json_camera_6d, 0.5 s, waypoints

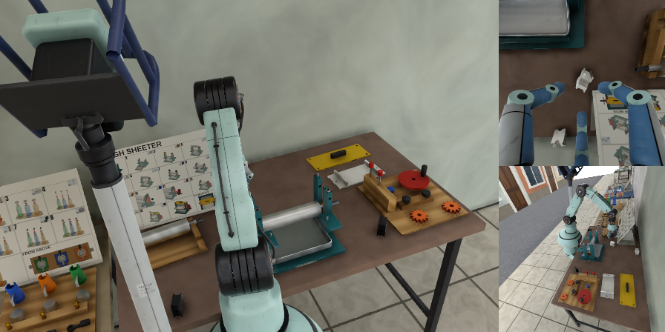R -52 67 1401, 10 82 56, -97 -5 24, 58, tips 0 -37 146, 32 18 147, -32 19 147. Base. Camera 978, -10 -82 -57
{"arm": {"position": [-0.052, 0.067, 1.401], "rotation": [-0.227, 0.563, -0.795, -0.969, -0.050, 0.241], "gripper": 0.058, "thumb": [0.000, -0.037, 0.146], "index": [0.032, 0.018, 0.147], "middle": [-0.032, 0.019, 0.147]}, "base": [0.000, 0.000, 0.000]}

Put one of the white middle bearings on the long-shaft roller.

{"arm": {"position": [-0.064, 0.100, 1.431], "rotation": [-0.182, 0.570, -0.801, -0.979, -0.030, 0.201], "gripper": 0.058, "thumb": [0.000, -0.037, 0.146], "index": [0.032, 0.018, 0.146], "middle": [-0.032, 0.018, 0.146]}, "base": [0.000, 0.000, 0.000]}
